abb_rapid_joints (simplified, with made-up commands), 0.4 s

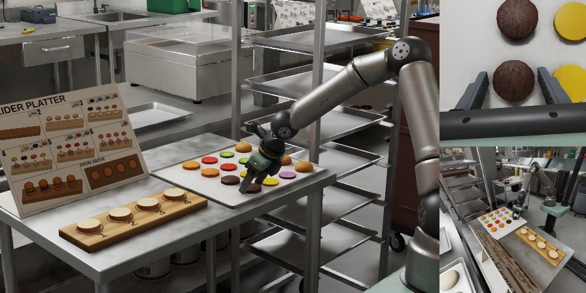R joints 42 37 50 109 124 -25 34, 629 -20 21, 47 6 -88, 14 -99 0, 66. Torso joints 459. Camera -555 1243 725, 68 -66 -32, -69 -72 0
MoveAbsJ [41.9,37.0,49.7,108.8,123.8,-25.4,34.2], v10, fine, tool0;
g_MoveTo 66.5;
Set_torso [459.3];

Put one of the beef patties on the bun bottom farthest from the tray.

MoveAbsJ [42.1,36.9,49.8,108.8,123.9,-25.6,34.1], v10, fine, tool0;
g_MoveTo 52.5;
